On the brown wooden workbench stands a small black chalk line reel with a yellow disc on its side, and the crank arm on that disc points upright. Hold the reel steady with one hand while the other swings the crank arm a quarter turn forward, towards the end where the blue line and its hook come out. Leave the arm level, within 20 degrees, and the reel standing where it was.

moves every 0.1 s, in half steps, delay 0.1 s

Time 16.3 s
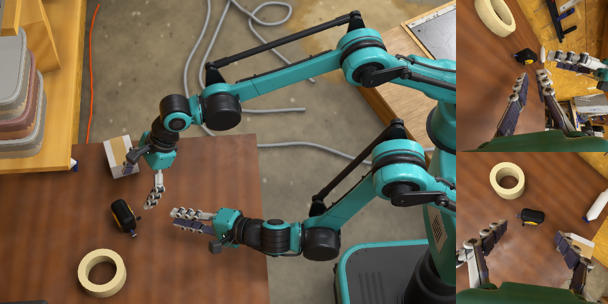C558 R432900473457587476451500587101e563820504 L458908456413532537480408533017e571812430

hold
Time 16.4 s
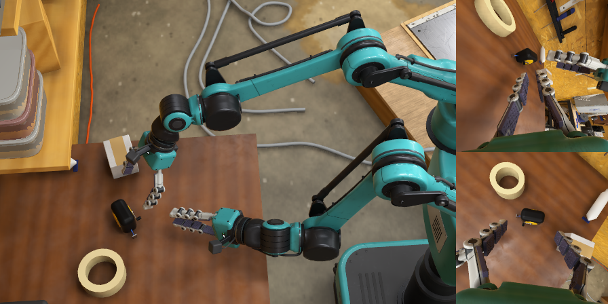C558 R432900473457587476451500587101e563820504 L458908456413532537480408533017e571812430

done
